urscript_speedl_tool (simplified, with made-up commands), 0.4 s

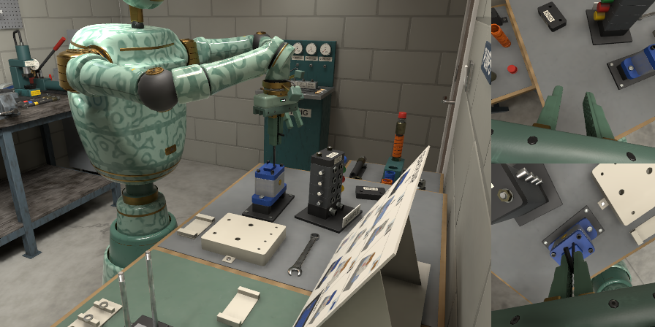R 75 302 966, 0 100 0, -78 0 -63, 5. L 156 330 1227, 30 82 -49, -85 0 -52, 30. Base. Camera 506, 0 35 93, 100 0 0

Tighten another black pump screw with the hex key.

right: speedl(in_tool([0.011, 0.035, -0.001, 0.00, -0.01, -2.22]), a=5)
right: rq_move(255)
left: speedl(in_tool([0.000, 0.000, 0.000, 0.00, 0.00, 0.00]), a=5)
left: rq_move(186)
set_base([0.000, 0.000, 0.000])
